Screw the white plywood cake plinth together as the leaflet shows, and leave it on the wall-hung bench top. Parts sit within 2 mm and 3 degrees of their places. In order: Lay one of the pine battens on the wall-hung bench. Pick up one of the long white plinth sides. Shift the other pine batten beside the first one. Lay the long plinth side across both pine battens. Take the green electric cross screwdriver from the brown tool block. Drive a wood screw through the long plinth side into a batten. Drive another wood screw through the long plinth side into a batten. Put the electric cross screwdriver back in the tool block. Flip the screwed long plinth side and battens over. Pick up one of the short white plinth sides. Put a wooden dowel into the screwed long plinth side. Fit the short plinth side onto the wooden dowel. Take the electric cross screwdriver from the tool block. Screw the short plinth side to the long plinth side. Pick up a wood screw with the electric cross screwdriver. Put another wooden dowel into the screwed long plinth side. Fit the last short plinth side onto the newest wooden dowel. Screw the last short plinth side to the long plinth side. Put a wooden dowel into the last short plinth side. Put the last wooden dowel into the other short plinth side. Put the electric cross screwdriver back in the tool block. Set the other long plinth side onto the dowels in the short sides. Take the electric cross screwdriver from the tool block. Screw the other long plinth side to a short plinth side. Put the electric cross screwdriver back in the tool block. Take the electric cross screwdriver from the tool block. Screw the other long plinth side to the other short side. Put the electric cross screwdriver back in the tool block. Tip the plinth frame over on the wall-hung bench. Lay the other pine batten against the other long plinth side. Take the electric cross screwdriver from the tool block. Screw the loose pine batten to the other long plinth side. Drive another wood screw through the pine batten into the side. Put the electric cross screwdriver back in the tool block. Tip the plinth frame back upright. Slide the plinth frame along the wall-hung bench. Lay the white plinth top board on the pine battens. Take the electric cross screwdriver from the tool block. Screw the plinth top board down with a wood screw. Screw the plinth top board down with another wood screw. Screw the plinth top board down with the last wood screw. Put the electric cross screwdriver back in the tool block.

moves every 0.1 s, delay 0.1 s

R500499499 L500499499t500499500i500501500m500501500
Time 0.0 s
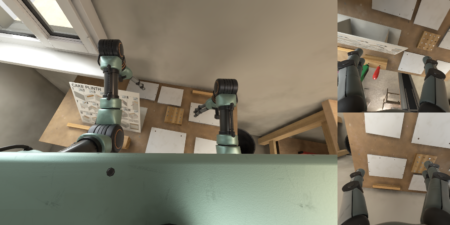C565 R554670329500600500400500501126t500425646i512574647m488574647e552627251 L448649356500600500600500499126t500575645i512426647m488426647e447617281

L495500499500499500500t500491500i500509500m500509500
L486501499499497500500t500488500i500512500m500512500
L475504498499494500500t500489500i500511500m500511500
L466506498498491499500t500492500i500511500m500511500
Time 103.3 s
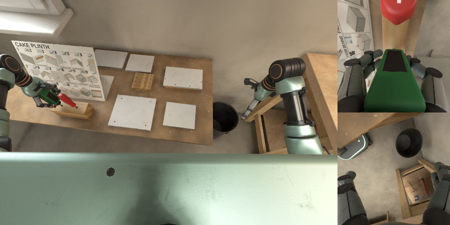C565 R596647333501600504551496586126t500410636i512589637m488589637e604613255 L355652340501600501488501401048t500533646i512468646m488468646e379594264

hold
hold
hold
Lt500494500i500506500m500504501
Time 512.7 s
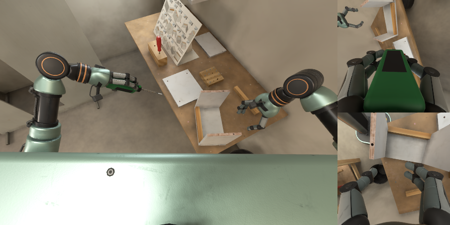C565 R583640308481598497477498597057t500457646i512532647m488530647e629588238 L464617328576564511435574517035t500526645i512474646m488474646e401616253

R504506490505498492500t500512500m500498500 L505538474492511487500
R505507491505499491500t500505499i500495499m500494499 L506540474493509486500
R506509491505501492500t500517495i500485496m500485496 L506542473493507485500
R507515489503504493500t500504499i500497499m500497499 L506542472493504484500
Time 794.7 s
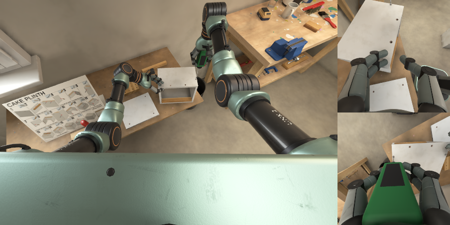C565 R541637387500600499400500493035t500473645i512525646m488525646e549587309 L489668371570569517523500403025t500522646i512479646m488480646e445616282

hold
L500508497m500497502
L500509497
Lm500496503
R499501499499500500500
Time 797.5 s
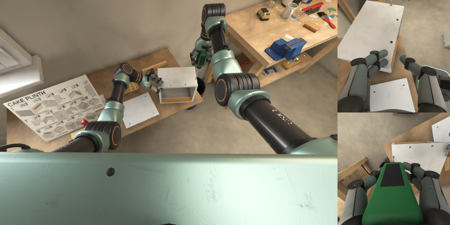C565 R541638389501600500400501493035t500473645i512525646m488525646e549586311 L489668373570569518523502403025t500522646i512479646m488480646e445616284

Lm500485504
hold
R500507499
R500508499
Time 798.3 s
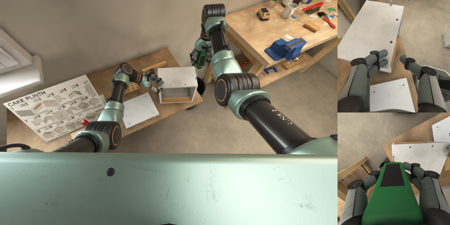C565 R541638389501600500400501493035t500473645i512525646m488525646e549586311 L489668373570569518523502403025t500522646i512479646m488479646e445616285

Lm500485504
hold
R500509499
hold
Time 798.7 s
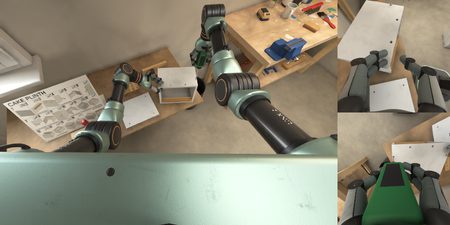C565 R541639389501600500400501493035t500473645i512525646m488525646e549586311 L489668373570569518523502403025t500522646i512479646m488479646e445616285

hold
hold
R500509499
hold
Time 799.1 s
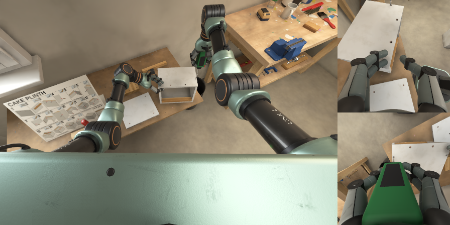C565 R541639389501600500400501493035t500473645i512525646m488525646e549586311 L489668373570569518523502403025t500522646i512479646m488479646e445616285

hold
hold
hold
R500510499
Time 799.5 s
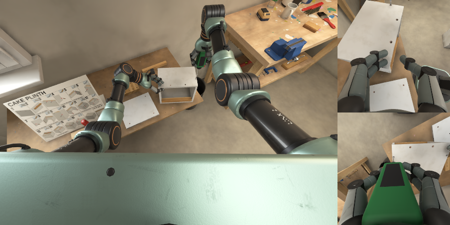C565 R541639389501600500400501493035t500473645i512525646m488525646e549586311 L489668373570569518523502403025t500522646i512479646m488479646e445616285

R500512499
R500515499
R500518499t500543475m500466486
R500520499 Lm500485504
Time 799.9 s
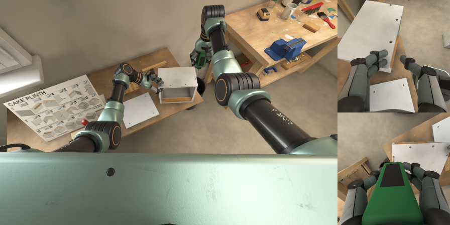C565 R541639389501600500400501493035t500473645i512525646m488525646e549586311 L489668373570569518523502403026t500522646i512479646m488478647e445616285

R501522500 Lm500486504
R501523500
Lm500488503
R500524500
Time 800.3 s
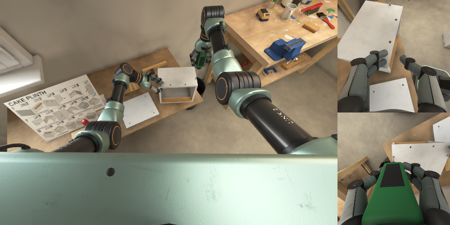C564 R541640390501600500400501493035t500473645i512525646m488525646e549585313 L489668373570569518523502403027t500522646i512479646m488476648e445616286

R500524500 L500511503m500489503
R501525499 Lm500490503
hold
R501525500 Lm500490502
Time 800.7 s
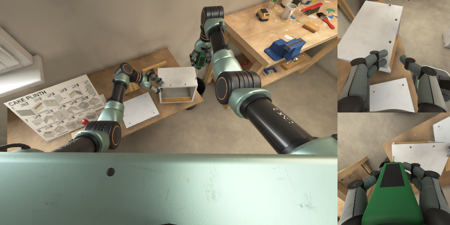C564 R541640390501600500400501492035t500473645i512525646m488526646e549585313 L489668374570569518523502403026t500522646i512479646m488477648e445616286

L501512502m500491502
R500525499
hold
R501525500 Lm500492502
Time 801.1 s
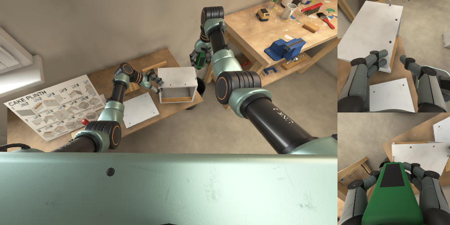C564 R541640390501600500400501492035t500473645i512525646m488525646e549585313 L489668374570569518523502403026t500522646i512479646m488477647e445616286

R501525500
hold
R501525499 Lm500493503
hold
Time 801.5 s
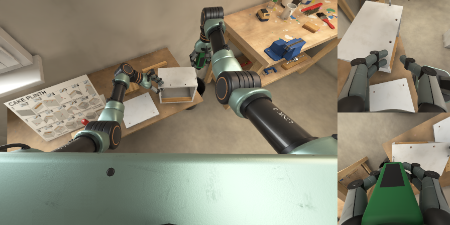C564 R541641390501600500400501492035t500473645i512525646m488525646e549585313 L489668374570569518523502403026t500522646i512479646m488477647e445616286

R501525499
Lm500493502
R501525499 Lm500494502
hold
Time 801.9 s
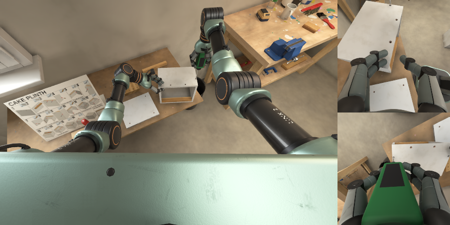C564 R541641390501600500400501492035t500473645i512525646m488526646e549585313 L489668374570569518523502403026t500522646i512479646m488478647e445616286

R500525499
hold
R501525499 L500512501
R501525499 Lm500495502
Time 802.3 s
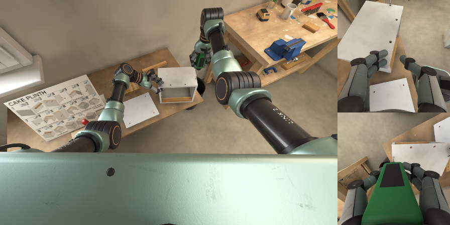C564 R541641390501600500400501492035t500473645i512525646m488525646e549585313 L489668374570569518523503403026t500522646i512479646m488478647e445616286

R501525499
hold
R501525499
Lm500496502
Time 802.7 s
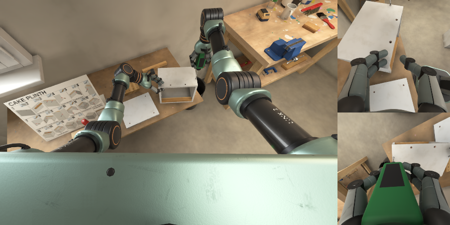C564 R541642390501600500400501492035t500473645i512525646m488526646e549585313 L489668374570569518523503403026t500522646i512479646m488478647e445616286

R501525499
hold
hold
hold
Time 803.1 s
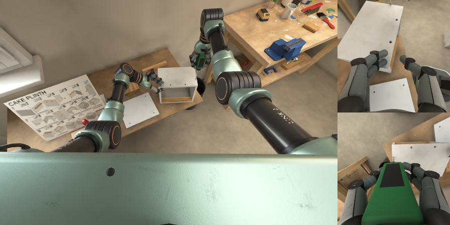C564 R541642390501600500400501492035t500473645i512525646m488526646e549585313 L489668374570569518523503403026t500522646i512479646m488478647e445616286

Lm500496502
R500525499
Lm500497502
hold
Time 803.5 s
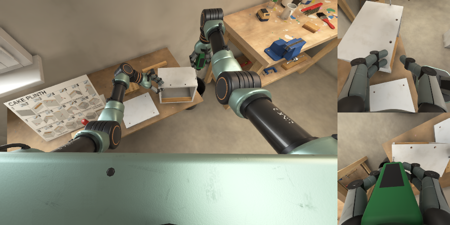C564 R541642390501600500400501491035t500473645i512525646m488526646e549585313 L489668374570569518523503403026t500522646i512479646m488478647e445616286

hold
L500513501
R501526499
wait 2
L500510500
L500507500
L501504501
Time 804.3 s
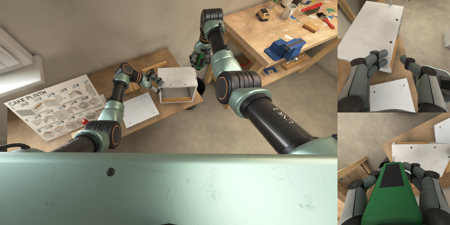C564 R541642390501600500400501491035t500473645i512525646m488526646e549585313 L489668374570569518523502403026t500522646i512479646m488478647e445616286

L501501502m500498501
L501498503m500499501
L501497503m500501500
Lm500503499
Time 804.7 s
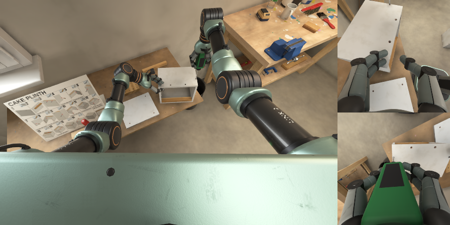C565 R541642390501600500400501491035t500473645i512525646m488526646e549585313 L489667373570569517523501403027t500522646i512479646m488476648e445616285

L501501503m500503498
hold
hold
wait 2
L502503504
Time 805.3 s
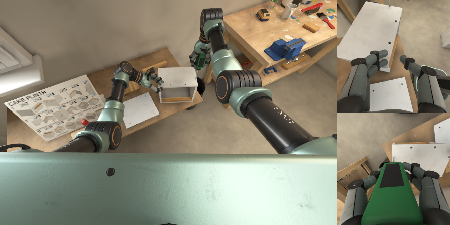C565 R541642390501600500400501491035t500473645i512525646m488526646e549585313 L489666373570569517523500403025t500522646i512479646m488479647e445616285

L502504506
L502504507
L502504506
hold
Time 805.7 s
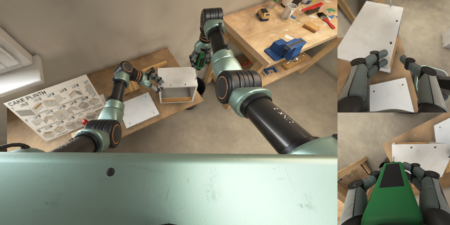C565 R541642390501600500400501491035t500473645i512525646m488526646e549585313 L489667374570569517523500403025t500522646i512479646m488479647e445615287

hold
R501524498 L501501503
R501518497 L501500503
R501508496 L501497503
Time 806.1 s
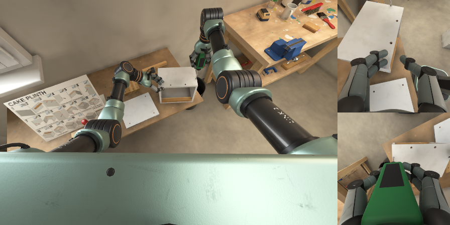C565 R541642390501600499400501491035t500473645i512525646m488526646e549585312 L489667374570569517523500403025t500522646i512479646m488479647e445615286

R501493496500503502500 L501493502
R500477496501504502500 L501490500
R498466499502509501500 L500486497
R495465500502514501500 L500483495501501500500
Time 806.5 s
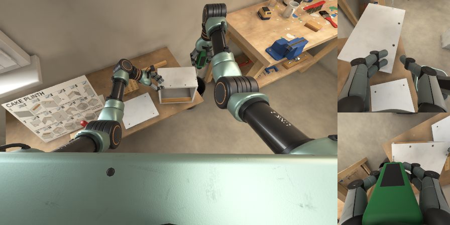C565 R541636386500600500400500495035t500473645i512525646m488526646e548588306 L489664372570570516523500403025t500522646i512479646m488479647e445615282

R494473501502517502500 L500483495
R495477504502518502500 L500484497501501499500
R496481506502518502500 L501486499501501499500
R495481506502518502500 L501486500501502499500
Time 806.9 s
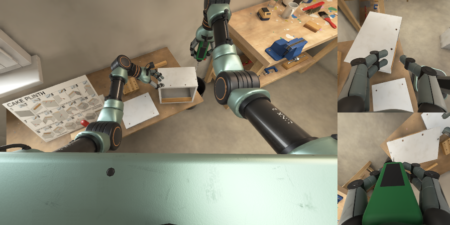C565 R539625390497600503403497523035t500473645i512525646m488526646e548584310 L489657372571569516522501402025t500522646i512479646m488479647e445616282

R494480506502518502500 L501485498501502498500
R494480504502517502500 L500485497501502498500
R494479503502517502500 L500484496502502499500
R494479503502518501500 L501484497502502499500
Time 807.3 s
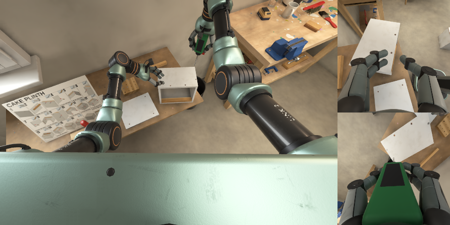C565 R536618392496600506411494544035t500473645i512525646m488526646e547581311 L489651371572567515519502402025t500522646i512479646m488479647e445616282

R495480504502518501500 L501486497501502498500
R495481505502518502500 L501487498501502498500
R495481505502517502500 L501489498
R495480504503517502500 L501491498
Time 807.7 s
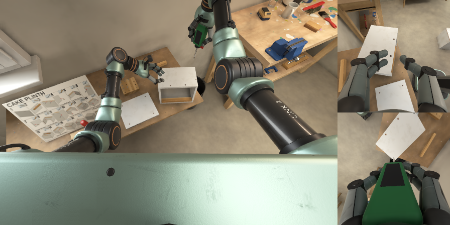C565 R534610395496599510428490568035t500473645i512525646m488526646e546575313 L490645371574566515517504401025t500522646i512479646m488479647e445616282

R495479504503518501500 L500494498501501499500
R495480503502518501500 L500495498
R494481503502516502500
R495483503502514502500
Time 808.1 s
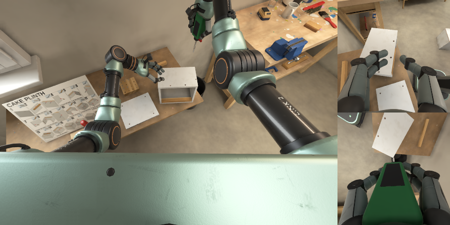C565 R532603398497599514445487583035t500473645i512525646m488526646e545572314 L490643371575565515516504401025t500522646i512479646m488479647e444616282

R496485503502512501500
R498488501501510501500
R499492500501507501500
R500493499501505500500
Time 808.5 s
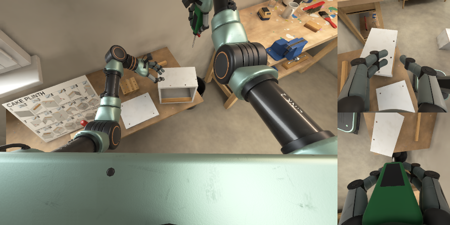C565 R530597399498599516460484590035t500473645i512525646m488526646e544567315 L490643371575565515516504401025t500522646i512479646m488479647e444616282

R500496498
hold
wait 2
L500499498
L500498496
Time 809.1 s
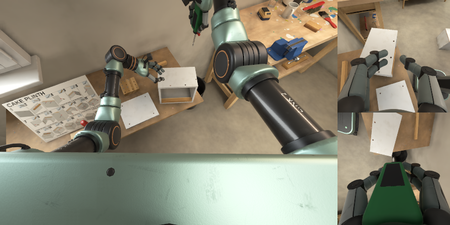C565 R530597400498599517463484591035t500473645i512525646m488526646e543566315 L490643371575565515516504401025t500522646i512479646m488479647e444616282

L500497495
R500498497 L499497495
L500497496
hold
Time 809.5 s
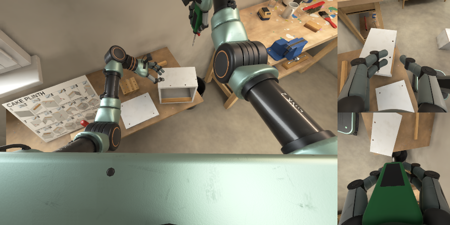C565 R530597400498599517463484591035t500473645i512525646m488526646e543567315 L490642369575565515516504401025t500522646i512479646m488479647e444616281

hold
hold
B500501503
B499504510
B497509519
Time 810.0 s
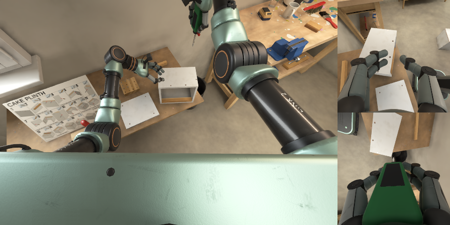C565 R530597400498599517463484591035t500473645i512525646m488526646e543567315 L490642369575565515516504401025t500522646i512479646m488479647e444616281

L497499498 B496514529
B495518540
B493521549
R496498497 B492525556
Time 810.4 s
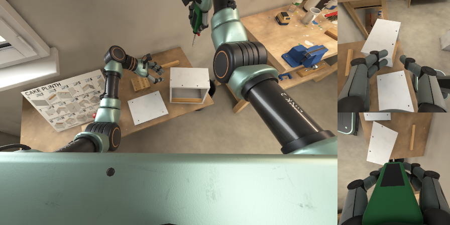C565 R530597400498599517463483591035t500473645i512525646m488526646e545567315 L489642369575565515516504401025t500522646i512479646m488479647e446616282

B491529564
B490530568
B488533576
B488534577
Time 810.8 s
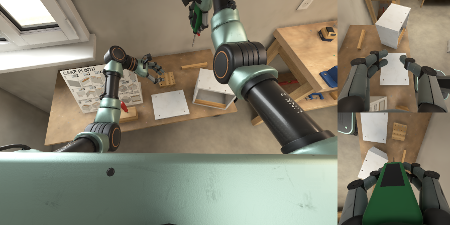C565 R530597399498599517463484591035t500473645i512525646m488526646e547567314 L490643369575565515516504401025t500522646i512479646m488479647e447616282

B488536582
B488536582
B487536583
B487535580
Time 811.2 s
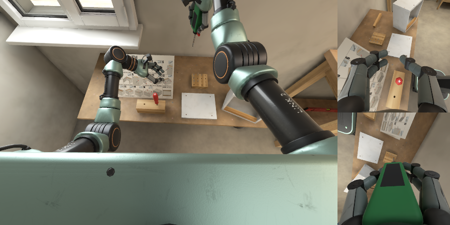C565 R530597399498599517463484591035t500473645i512525646m488526646e548567314 L490643369575565515516504401025t500522646i512479646m488479647e448616283

B488534579
B489532573
B490531570
B491527561
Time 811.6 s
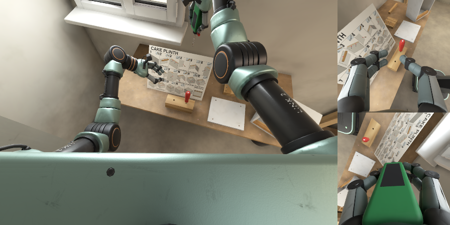C565 R530597399499599517463484591035t500473645i512525646m488526646e547567314 L490642369575565515516504401025t500522646i512479646m488479647e448616283

B492524556
B493520548
B495517540
B496513529
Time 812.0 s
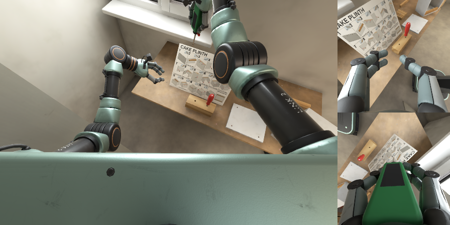C565 R530597400499599517463484591035t500473645i512525646m488526646e546567315 L490643369575565515516504401025t500522646i512479646m488479647e447616282

R503498498500500501500 B498509519
B499504509
hold
hold
